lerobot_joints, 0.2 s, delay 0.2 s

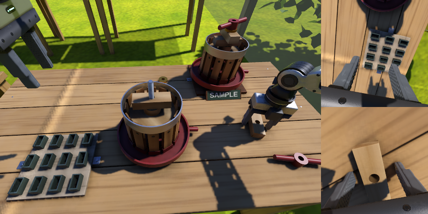R joints 93 68 -117 100 87 -66 50, 408 -365 17, -1 0 -100, -29 -96 0, 70. L joints 114 54 -90 112 -70 102 -30, 379 220 286, 0 0 -100, -100 0 0, 53. Torso joints 417. Base. Head -3 49. Camera 118 -5 466, 65 -4 -76, -6 -100 0
{"right_j1.pos": 92.7, "right_j2.pos": 67.6, "right_j3.pos": -117.5, "right_j4.pos": 100.1, "right_j5.pos": 86.8, "right_j6.pos": -65.6, "right_j7.pos": 50.0, "right_grip.pos": 63, "left_j1.pos": 113.7, "left_j2.pos": 54.4, "left_j3.pos": -90.0, "left_j4.pos": 112.2, "left_j5.pos": -69.6, "left_j6.pos": 102.4, "left_j7.pos": -30.1, "left_grip.pos": 48, "t1.pos": 416.6, "forward.pos": 0.0, "left.pos": 0.0, "turn_left.pos": 0.0, "pan.pos": -3.4, "tilt.pos": 49.1}

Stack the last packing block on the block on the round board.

{"right_j1.pos": 92.7, "right_j2.pos": 67.7, "right_j3.pos": -117.5, "right_j4.pos": 100.2, "right_j5.pos": 86.7, "right_j6.pos": -65.6, "right_j7.pos": 50.0, "right_grip.pos": 10, "left_j1.pos": 113.7, "left_j2.pos": 54.4, "left_j3.pos": -90.0, "left_j4.pos": 112.2, "left_j5.pos": -69.6, "left_j6.pos": 102.4, "left_j7.pos": -30.1, "left_grip.pos": 48, "t1.pos": 416.6, "forward.pos": -0.2, "left.pos": 0.0, "turn_left.pos": 0.0, "pan.pos": -3.6, "tilt.pos": 49.1}
